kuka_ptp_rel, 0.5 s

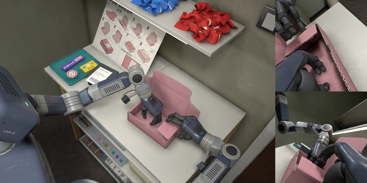R joints 36 59 -56 44 132 -93 -93, 550 -131 91, -3 77 -64, -3 64 77, 68, tips 15 0 124, 23 82 126, 6 83 125, -10 40 66, -21 39 60. L joints 3 54 -34 65 52 -90 -46, 544 -8 20, -1 10 -99, -16 98 10, 26, tips 16 -26 125, 24 -67 126, 6 -68 126, -10 -40 66, -21 -39 59. Torso joints 462. Base. Camera 47 -382 925, 48 44 -76, 71 -70 4

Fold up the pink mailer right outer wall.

R: PTP_REL {A1 1.17, A2 2.93, A3 -3.90, A4 7.23, A5 -8.09, A6 5.06, A7 5.95}
R: GRIP(46.9)
R: SET_thumb({thumb_x 0.3, thumb_y 0.0, thumb_z -0.3})
R: SET_index({index_x 0.0, index_y -14.0, index_z -0.4})
R: SET_middle({middle_x 0.0, middle_y -13.2, middle_z -0.4})
L: PTP_REL {A1 -0.02, A2 0.03, A3 0.00, A4 -0.07, A5 0.01, A6 0.02, A7 -0.02}
L: GRIP(30.8)
L: SET_middle({middle_x 0.0, middle_y 1.6, middle_z 0.0})
